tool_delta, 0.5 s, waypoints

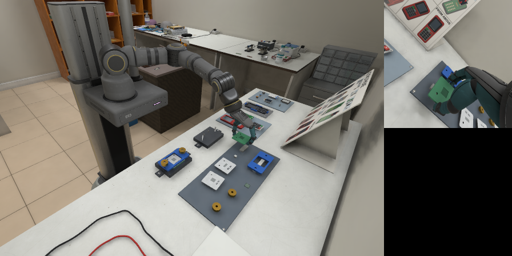R 209 458 582, 1 100 0, 74 0 -67, 52, tips 13 7 104, 18 71 106, 4 72 105. Base. Camera 1315, 2 59 81, 100 -4 0

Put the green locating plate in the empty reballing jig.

R479397496500500500485t500509500i500494500m500496499 B500500500
